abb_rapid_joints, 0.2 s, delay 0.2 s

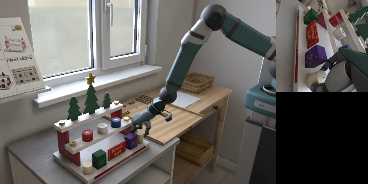R joints 53 53 108 -20 -17, 397 -442 862, -12 -13 -98, 77 -64 0, 18, tips 16 23 125, 15 69 125, 7 45 62. Torso joints 740. Base. Camera 1121 218 1439, -68 -64 -35, -69 72 3
MoveAbsJ [53.2,53.5,108.3,-19.8,-16.7], vmax, fine, tool0;
g_MoveTo 18.4;
Set_thumb [15.9,23.5,124.6];
Set_index [15.0,68.7,125.3];
Set_middle [6.7,45.0,62.4];
Set_torso [739.8];
Set_base [0.0,0.0,0.0];

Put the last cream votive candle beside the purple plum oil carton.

MoveAbsJ [53.1,54.7,107.6,-20.3,-16.8], vmax, fine, tool0;
g_MoveTo 3.1;
Set_thumb [16.9,35.9,122.2];
Set_index [16.7,56.2,122.4];
Set_middle [6.7,45.0,62.3];
Set_base [0.2,0.0,0.0];
